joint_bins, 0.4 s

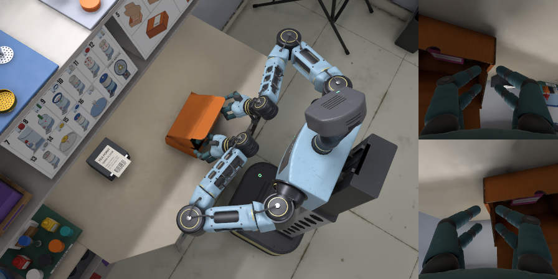R joints 74 35 -83 140 37 -108 12, 410 -82 118, 67 -5 -74, 14 99 5, 24, tips 18 -20 131, 19 20 131, -19 20 131, -19 -19 131. L joints 71 38 -83 141 34 -114 19, 409 117 114, 67 17 -72, -31 95 -7, 24, tips 19 20 131, 19 -20 131, -19 -20 131, -19 20 131. Torso joints 678. Base. Camera 225 529 1491, 12 -31 -94, -88 -48 5

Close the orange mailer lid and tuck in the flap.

159 160 138 134 197 125 161 55 128 128 128 128 128 128 128 128 128 128 128 128 161 141 114 125 172 131 168 55 128 128 128 128 128 128 128 128 128 128 128 128 128 128 128 128
